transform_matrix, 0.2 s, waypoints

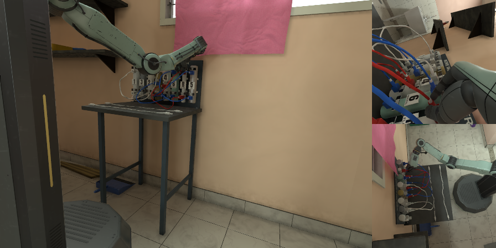R 760 -270 970, 65 13 -75, 20 92 34, 5, tips 20 41 148, 21 75 150, 8 54 75, -14 51 68. Base. Camera -565 -648 887, 95 23 -20, 24 -97 5
matrix: -0.733 0.205 0.649 0.760 0.373 0.918 0.132 -0.270 -0.569 0.339 -0.750 0.970; gripper: 0.005; thumb: 0.020 0.041 0.148; index: 0.021 0.075 0.150; middle: 0.008 0.054 0.075; ring: -0.014 0.051 0.068
base: 0.000 0.000 0.000

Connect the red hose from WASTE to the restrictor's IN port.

matrix: -0.724 0.179 0.667 0.752 0.361 0.921 0.145 -0.268 -0.588 0.345 -0.731 0.970; gripper: 0.008; thumb: 0.020 0.038 0.148; index: 0.021 0.076 0.150; middle: 0.008 0.054 0.077; ring: -0.014 0.049 0.073
